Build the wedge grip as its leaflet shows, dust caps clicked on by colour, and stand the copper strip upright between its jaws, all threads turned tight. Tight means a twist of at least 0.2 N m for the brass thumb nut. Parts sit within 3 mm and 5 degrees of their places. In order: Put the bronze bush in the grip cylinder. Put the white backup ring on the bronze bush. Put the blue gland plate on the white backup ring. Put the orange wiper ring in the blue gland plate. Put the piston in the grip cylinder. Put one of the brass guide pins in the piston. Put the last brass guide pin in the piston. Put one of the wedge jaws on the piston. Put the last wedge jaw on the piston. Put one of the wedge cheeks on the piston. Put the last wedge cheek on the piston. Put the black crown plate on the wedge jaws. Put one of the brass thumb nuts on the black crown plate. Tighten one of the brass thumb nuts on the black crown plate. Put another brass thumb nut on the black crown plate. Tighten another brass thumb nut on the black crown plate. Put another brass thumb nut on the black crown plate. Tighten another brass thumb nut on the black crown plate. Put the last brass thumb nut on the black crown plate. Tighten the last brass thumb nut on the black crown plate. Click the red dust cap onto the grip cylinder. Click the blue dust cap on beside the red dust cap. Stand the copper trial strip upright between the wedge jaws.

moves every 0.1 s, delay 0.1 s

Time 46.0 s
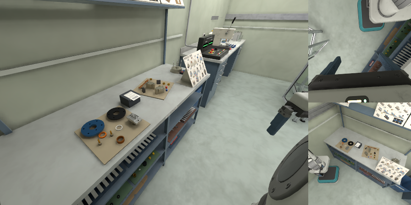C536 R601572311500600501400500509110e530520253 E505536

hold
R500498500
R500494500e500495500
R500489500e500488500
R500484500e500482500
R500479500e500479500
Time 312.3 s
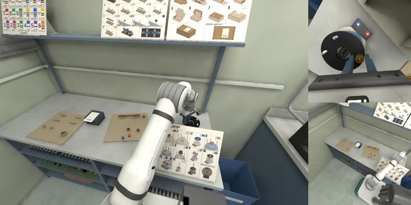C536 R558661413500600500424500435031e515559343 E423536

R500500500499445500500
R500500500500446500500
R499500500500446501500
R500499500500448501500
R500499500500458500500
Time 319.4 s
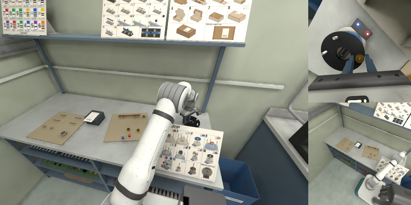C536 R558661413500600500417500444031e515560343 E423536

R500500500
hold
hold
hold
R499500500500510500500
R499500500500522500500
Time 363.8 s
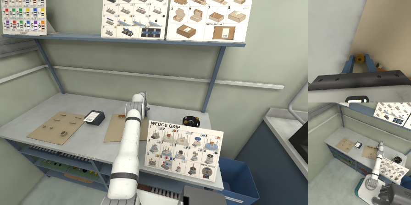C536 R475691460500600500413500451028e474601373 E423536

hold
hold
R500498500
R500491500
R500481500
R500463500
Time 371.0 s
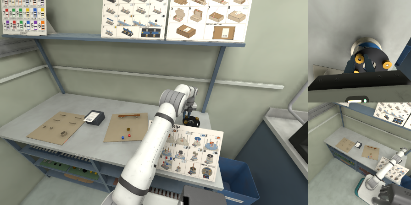C536 R561661427500600500600500504025e517572351 E423536

R500500500500516500506
R500500500500503500500
R500500500500490500500
R500500500500479500500
R500500500500464500500
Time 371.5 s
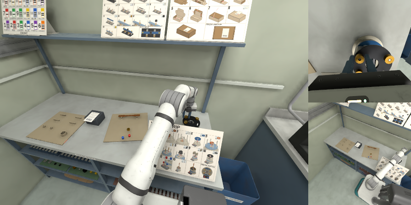C536 R561661427500600500600500494031e517572351 E423536

R500500500500452500500
R500499500500447500500
R500499500500446500500
R499500500500446501500
R499500500500446501500
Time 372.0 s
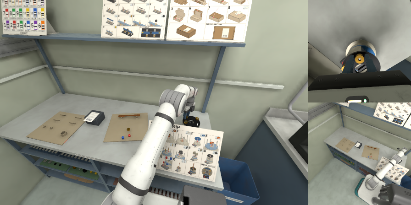C536 R561661427500600500568500573031e517572351 E423536

R500500500500445500500
R500500500500445500500
R500500500500446500500
R500500500500446500500
R500499500500446500500
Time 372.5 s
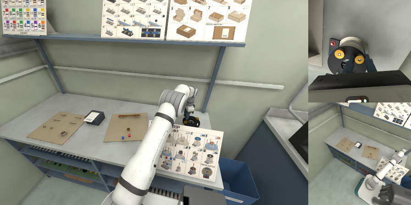C536 R561661427500600500477500597031e517572351 E423536

R500499500499446501500
R500500500499446501500
R500501500500445500500
R500500500501445500500
R500499500500446500500
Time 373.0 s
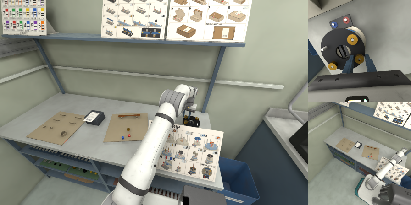C536 R561661427500600500406500534031e517572351 E423536

R500500500500446500500
R500500500500446500500
R499500500500446500500
R500500500500446500500
R500500500500445500500
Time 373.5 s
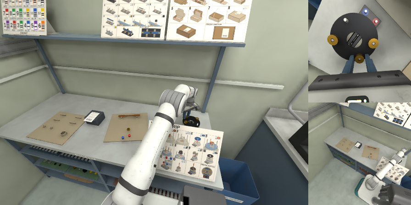C536 R561661427500600500420500441031e517572351 E423536

R500499500500446500500
R500499500500446500500
R500500500500446500500
R500500500499445500500
R500500500500448500500
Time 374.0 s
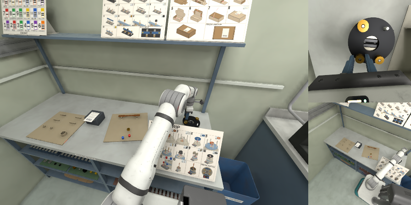C536 R561661427500600500505500400031e517572351 E423536

R499500500500458501500
R500500499500471500483
R500500500500484500500
hold
R500500500500499500500
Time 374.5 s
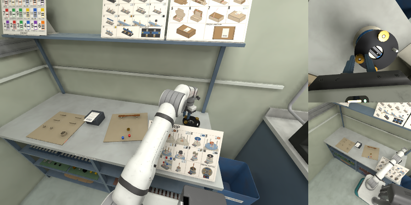C536 R561661427500600500558500419026e517572351 E423536

hold
hold
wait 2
R500500500500510500500
R500500500500522500500
R500500500500536500500
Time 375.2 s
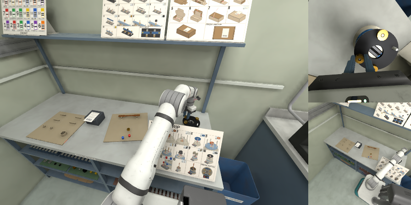C536 R561661427500600500550500413025e517572351 E423536

R500500500500547500500
R500500500500553500500
R500500500500555499500
R500500500500555499500
R500500500500554500500
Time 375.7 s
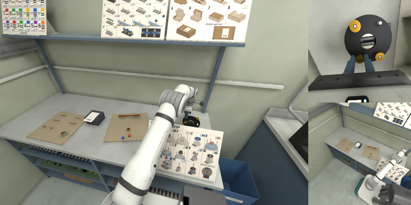C536 R561661427500600500456500410025e517572351 E423536

R500500500500554500500
R500500500500555500500
R500499500500555500500
R500499500500554500500
R500499500500554499500
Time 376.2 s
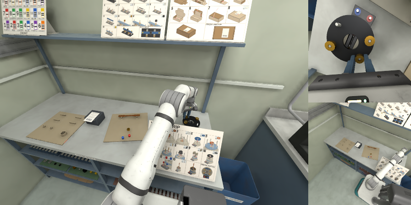C536 R561661427500600500401500487025e517572351 E423536

R500499500500555499500
R499499500500555500500
R499499500500554500500
R499499500500554500500
R499499500500555500500
